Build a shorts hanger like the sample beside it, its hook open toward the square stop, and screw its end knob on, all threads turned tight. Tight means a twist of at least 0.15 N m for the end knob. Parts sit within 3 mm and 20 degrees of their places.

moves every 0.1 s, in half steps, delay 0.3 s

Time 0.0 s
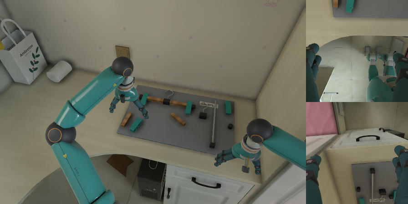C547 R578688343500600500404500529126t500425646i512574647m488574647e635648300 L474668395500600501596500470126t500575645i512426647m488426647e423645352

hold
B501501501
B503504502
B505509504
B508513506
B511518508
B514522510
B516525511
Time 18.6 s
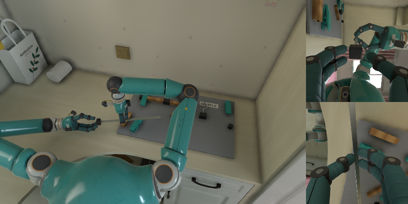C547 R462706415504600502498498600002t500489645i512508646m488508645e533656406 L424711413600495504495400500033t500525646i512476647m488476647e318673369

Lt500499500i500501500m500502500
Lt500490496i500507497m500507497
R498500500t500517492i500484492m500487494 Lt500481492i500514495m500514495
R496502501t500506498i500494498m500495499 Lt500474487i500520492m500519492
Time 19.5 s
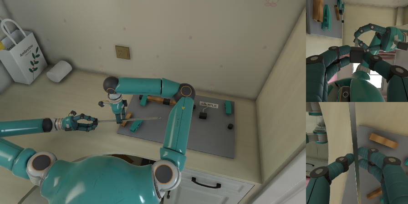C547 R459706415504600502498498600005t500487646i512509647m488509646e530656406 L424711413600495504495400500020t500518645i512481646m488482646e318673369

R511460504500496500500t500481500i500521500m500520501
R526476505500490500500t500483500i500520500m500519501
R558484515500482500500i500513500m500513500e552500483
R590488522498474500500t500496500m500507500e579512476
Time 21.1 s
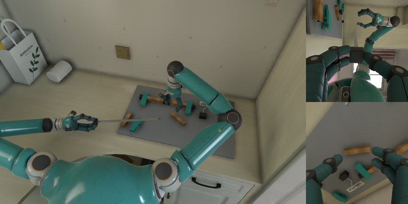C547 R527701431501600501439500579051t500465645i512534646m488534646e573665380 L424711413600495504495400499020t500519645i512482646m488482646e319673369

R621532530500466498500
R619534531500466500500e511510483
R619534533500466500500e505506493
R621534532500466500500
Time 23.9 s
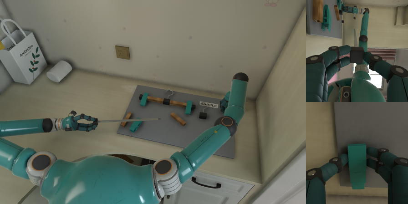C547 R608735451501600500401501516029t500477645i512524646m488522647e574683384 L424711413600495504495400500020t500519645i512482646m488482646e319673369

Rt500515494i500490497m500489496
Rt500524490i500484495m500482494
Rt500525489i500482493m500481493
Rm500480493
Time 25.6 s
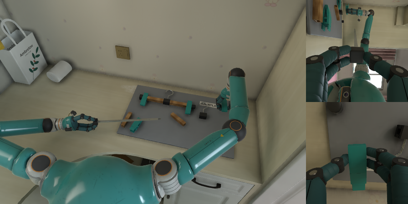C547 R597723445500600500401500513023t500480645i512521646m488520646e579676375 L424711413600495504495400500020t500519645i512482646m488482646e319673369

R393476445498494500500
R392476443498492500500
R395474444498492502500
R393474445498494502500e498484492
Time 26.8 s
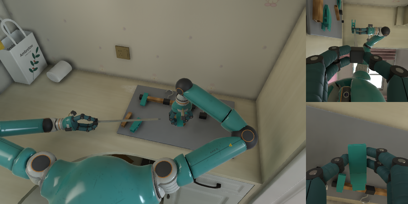C547 R529708411502600500400502498023t500480644i512521646m488520646e583668363 L424711413600495504495400500020t500519645i512482646m488482646e319673369

R479498496
R492500500
hold
hold
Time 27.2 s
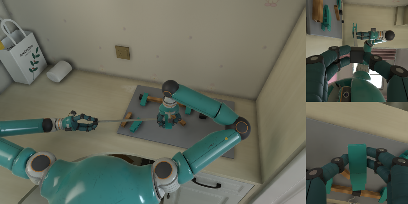C547 R516707407501600500400501497023t500480644i512521646m488520646e579666371 L424711413600495504495400500020t500519645i512482646m488482646e319673369

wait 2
R496500501498500500500
R494500501496498501500
R492500502496498501500
R488500500496498501500
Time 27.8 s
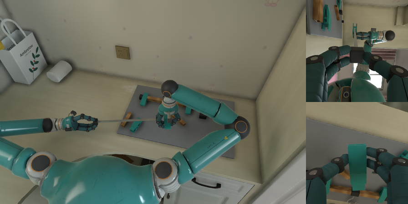C547 R516707407500600499400500497023t500480645i512521646m488520646e579666372 L424711413600495504495400500020t500519645i512482646m488482646e319673369

R482500500
R478500501
R473500499
R467500499
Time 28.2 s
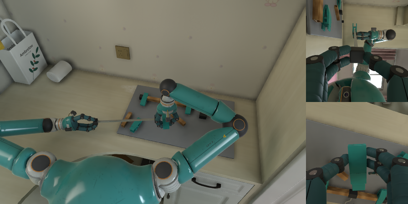C547 R514707407500600496400500495023t500480644i512521646m488520646e577666374 L424711413600495504495400500020t500519645i512482646m488482646e319673369

R456500497
R446500497
R440502498e462490543
R451502498
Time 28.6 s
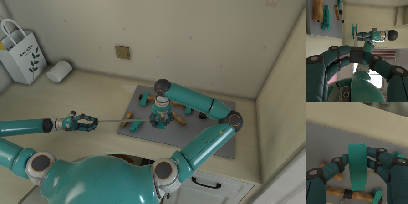C547 R507707407500600496400500495023t500480644i512521646m488520646e574666379 L424711413600495504495400500020t500519645i512482646m488482646e319673369

R467500497
R485500499498500502500
R496500501
R500500500
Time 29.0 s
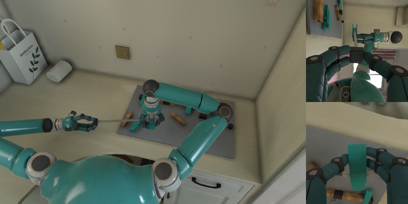C547 R496707406500600496400500495023t500480644i512521646m488520646e567665388 L424711413600495504495400500020t500519645i512482646m488482646e319673369

hold
Rt500517493i500485495m500485495
R498500500t500506498i500495498m500495498
R496500501t500499500i500501500m500501500
R496498499t500498500i500502500m500502500
R498492498t500497500i500503500m500503500
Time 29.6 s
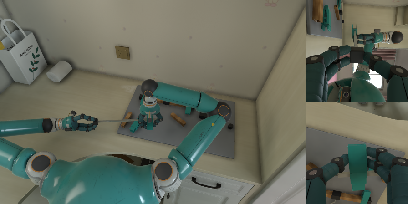C547 R495707406499600496400499495023t500480645i512521646m488520646e565665389 L424711413600495504495400500020t500519645i512482646m488482646e319673369

R500474500t500497500i500504500m500504500
R500456502502502500500t500492500i500508500m500508500
R503460504502512500500i500506500
R510476508500526498500t500494500
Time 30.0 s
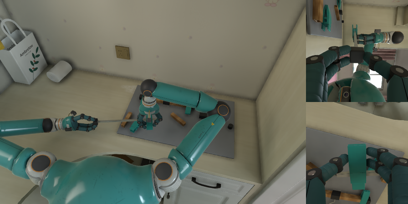C547 R494706406499600496400499495029t500477645i512524646m488522646e565664390 L424711413600495504495400500020t500519645i512482646m488482646e319673369

R523484524500548498500
R538486537499568496500m500501500 L500498500
R549488549501580496500e517490476
R557494558501586496500
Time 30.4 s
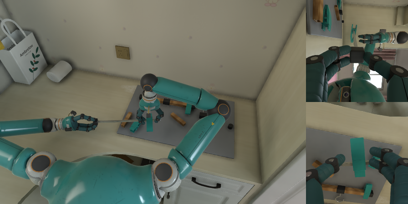C547 R495699407499600496400499505043t500469645i512530646m488530646e564662389 L424711413600495504495400500020t500519645i512482646m488482646e319673369

R559498559502590498500
R559504559504592497500
R554516554504590497500
R547532548502588498500
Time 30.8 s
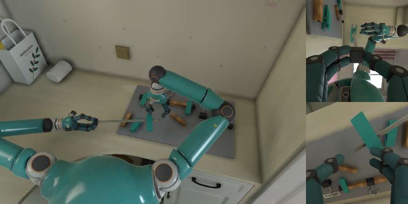C547 R505696417500600496418502557045t500468645i512531646m488530646e567660385 L424711413600495504495400500020t500519645i512482646m488482646e319673369

R541550542502590498500e512512491
R539562539502590498500e514512489
R536568535502590498500
R534570534502590498500
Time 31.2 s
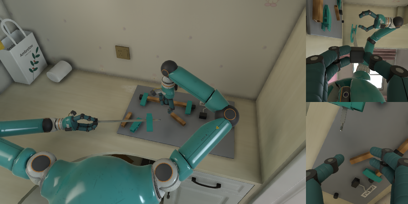C547 R517700429499600498472502596045t500468645i512531646m488530646e570662382 L424711413600495504495400500020t500519645i512482646m488482646e319673369

R531566532502584498500
R528562529502578500500
R521544522502558500500
R515528513502538500500
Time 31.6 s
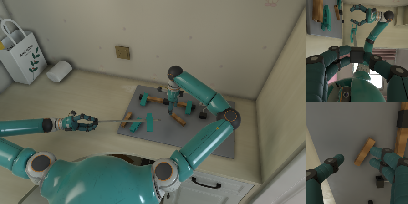C547 R525714436500600498537502593045t500468645i512531646m488530646e572666381 L424711413600495504495400500020t500519645i512482646m488482646e319673369

R506512507502518500500
hold
R500500500
hold
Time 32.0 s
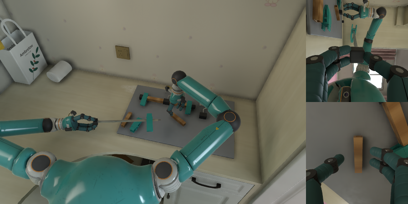C547 R530724441500600499574501568045t500468645i512531646m488530646e573670382 L424711413600495504495400500020t500519645i512482646m488482646e319673369

Rt500503500i500496500m500496500
R500504500t500504500m500495500
R498512500i500496500e500494498
R498524500500498500500t500504500i500496500m500495500
R498532500t500504500i500496500m500495500
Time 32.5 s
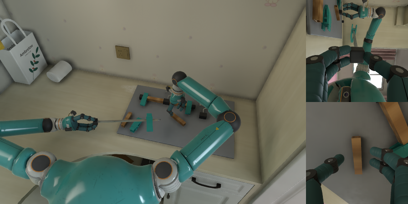C547 R530725442500600500575500566044t500469645i512530646m488530646e574670382 L424711413600495504495400500020t500519645i512482646m488482646e319673369

R498540500500498500500i500496500
R498538500t500504500i500496500m500495500
R498528500t500504500i500496500m500495500
R500518500i500496500
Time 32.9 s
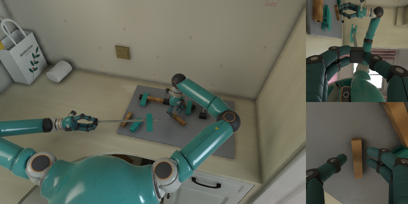C547 R530729442500600499575500567033t500474645i512525646m488524646e573670382 L424711413600495504495400500020t500519645i512482646m488482646e319673369

R500508500t500504500i500496500m500495500
Ri500496500m500495500
Rt500504500i500496500m500495500
Rt500504500i500496500m500499500
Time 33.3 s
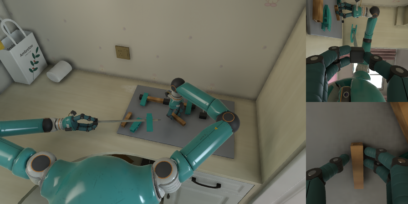C547 R529735442500600500574500567024t500478645i512520646m488518646e574672382 L424711413600495504495400500020t500519645i512482646m488482646e319673369

Rt500499501i500496501m500501500
Rt500498500i500499500
Rt500509497i500494498m500491497
Rt500519492i500487494m500484494
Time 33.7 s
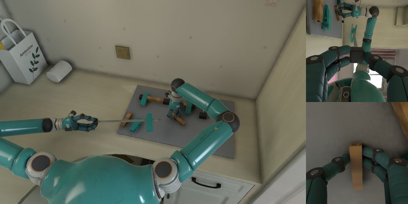C547 R529736442500600500574500567018t500481645i512516646m488516647e574673382 L424711413600495504495400500020t500519645i512482646m488482646e319673369

Rt500526488i500482492m500480492
Ri500482492m500481492
Rm500480492
Rm500480491
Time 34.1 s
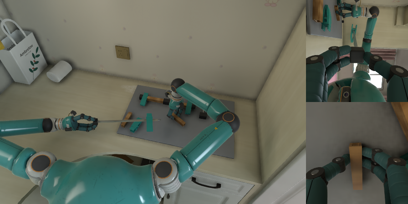C547 R529736442500600500574500567015t500482645i512514646m488514646e574673382 L424711413600495504495400500020t500519645i512482646m488482646e319673369

Ri500482492
R500498500
R500490500
R500478500502498500500
R498458490502488500500
R495442476500476500500
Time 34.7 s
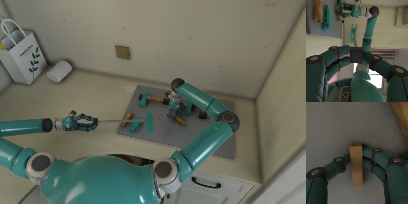C547 R529735442500600500574500567014t500483645i512514646m488514646e574672382 L424711413600495504495400500020t500519645i512482646m488482646e319673369

R490434451498454500500
R483432430498432500500
R479432417498420500500
R476438415498418500500e515476462
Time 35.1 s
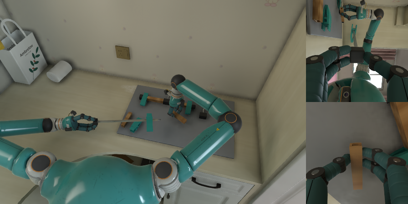C547 R529726438500600500565500576014t500483645i512514646m488514646e574670381 L424711413600495504495400500020t500519645i512482646m488482646e319673369

R471450428498432500500
R465466448498452500500
R468482474498474500500
R478494490498490500500
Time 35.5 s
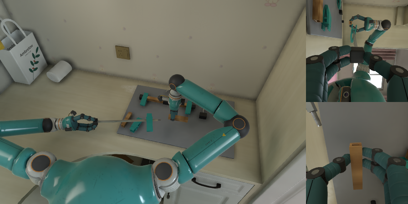C547 R524712421500600500513500599014t500483645i512514646m488514646e578665373 L424711413600495504495400500020t500519645i512482646m488482646e319673369

R489500498
R496500499
hold
hold
